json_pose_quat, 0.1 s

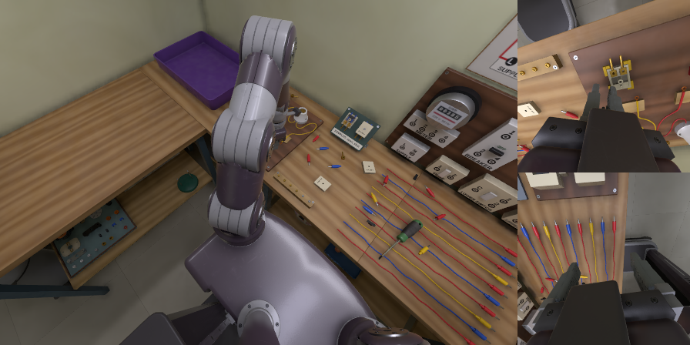R 348 -428 172, 1 0 -100, -99 -13 -1, 94. L 376 362 53, 0 0 -100, 43 90 0, 18. Base. Camera -12 46 732, 34 34 -88, 71 -70 0
{"right": {"position": [0.348, -0.428, 0.172], "rotation": [0.002, -0.751, 0.660, -0.005], "gripper": 0.094}, "left": {"position": [0.376, 0.362, 0.053], "rotation": [0.001, -0.222, -0.975, -0.001], "gripper": 0.018}, "base": [0.000, 0.000, 0.000]}

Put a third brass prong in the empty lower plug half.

{"right": {"rotation": [0.002, -0.751, 0.660, -0.004]}, "left": {"position": [0.411, 0.331, 0.052], "rotation": [-0.001, -0.376, -0.927, 0.004]}}
